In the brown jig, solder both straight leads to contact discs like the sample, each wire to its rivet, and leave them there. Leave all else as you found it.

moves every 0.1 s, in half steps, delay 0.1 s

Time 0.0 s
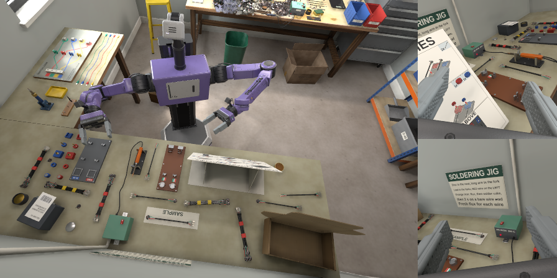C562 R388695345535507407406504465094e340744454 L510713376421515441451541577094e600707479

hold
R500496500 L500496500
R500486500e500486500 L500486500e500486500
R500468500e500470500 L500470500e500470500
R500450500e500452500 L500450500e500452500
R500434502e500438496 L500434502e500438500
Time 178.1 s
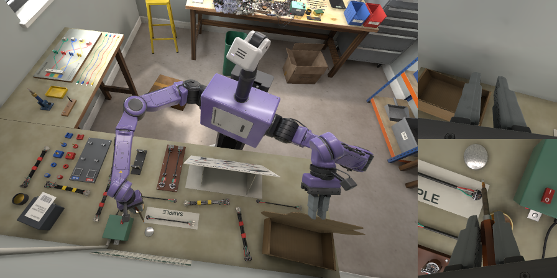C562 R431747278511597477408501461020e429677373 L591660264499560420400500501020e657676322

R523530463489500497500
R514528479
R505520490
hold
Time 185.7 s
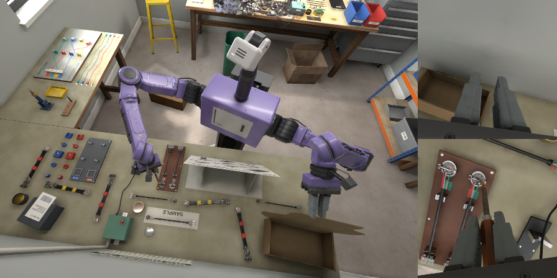C562 R441736322503600494408500461020e420665406 L591660265499560420400500501020e657676322

R405450403490500495500
R406454407489504497500
R411460421486510497500
R424470450485520498500
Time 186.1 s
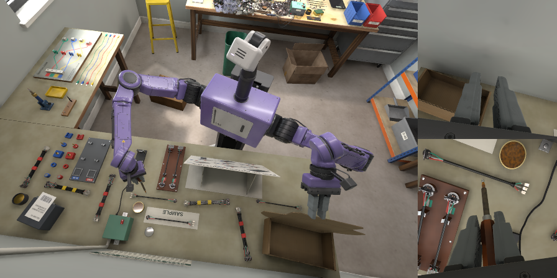C562 R427729309505599490407501462020e422664398 L590660264499560420400500501020e657676322

R434478479483530496500
R445486505482538495500
R450490519480544496500
R454492526480548496500
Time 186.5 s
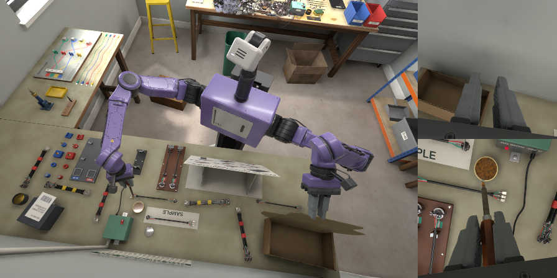C562 R418726307505598480402500478020e420666401 L590660264499560420400500501020e657676322

R458496531480548499500
R460500537477546499500
R466506545476540500500
R475518558469530502500
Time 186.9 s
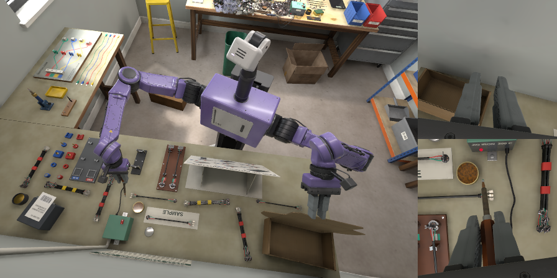C562 R411726312499595468400500502020e417670413 L591660264499561420400500501020e657676322

R487528572462520503500
R498540583455510504500
R507546591452504504500
R513548594449502503500
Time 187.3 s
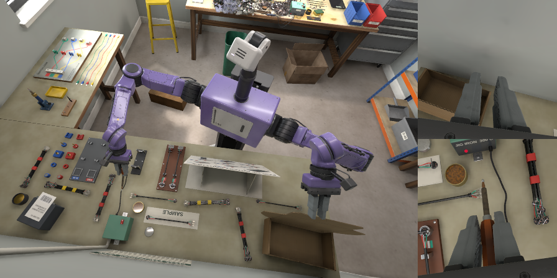C562 R410731323494586449401500511020e417685435 L590660264499561420400500502020e657676322

R516550594447500505500
R516550594447500505500
R513550591450500505500
R511556580457502504500
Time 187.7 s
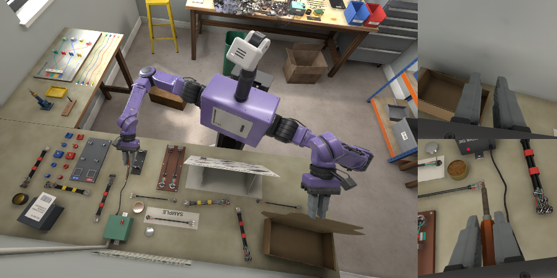C562 R412739337493569428401500510020e432711458 L590660264499561420400500501020e657676322

R507562561466502504500
R504570540476502503500
R503572521483500502500
R501570510490500501500
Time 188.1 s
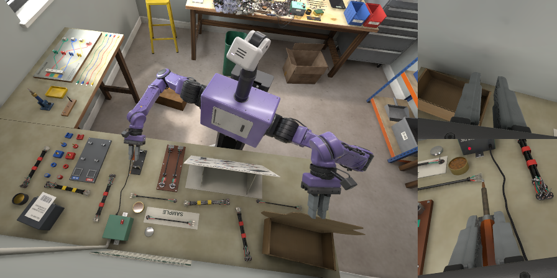C562 R413748345491557418401500511020e448722468 L591660265499560420400500501020e657676322

R501562504
R500548503497500500500
R500534500
R500520500
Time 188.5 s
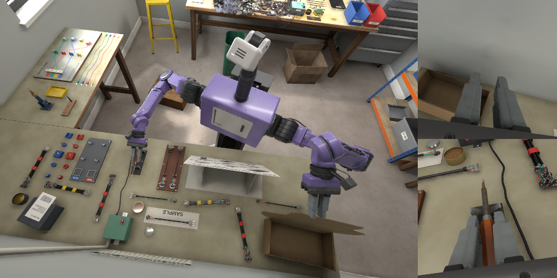C562 R413757345491555417401500511020e451724468 L590660264499560420400500501020e657676322

hold
hold
hold
hold
R499502501499500501517
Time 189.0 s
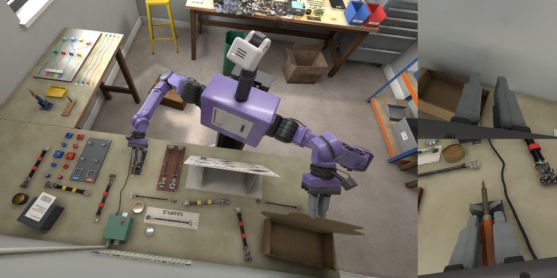C562 R413758345491555417401500511020e450724468 L591660264499560420400500501020e657676322

hold
hold
hold
R501492499
R501478499
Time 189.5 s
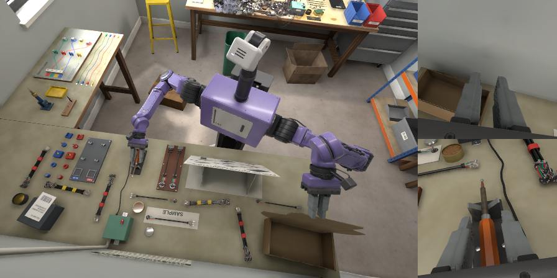C562 R413758345490554416401500511037e451724468 L591660264499560420400500501020e657676322

R500458497
R502440493501500499500
R505422482504500499500
R513410464510500499500
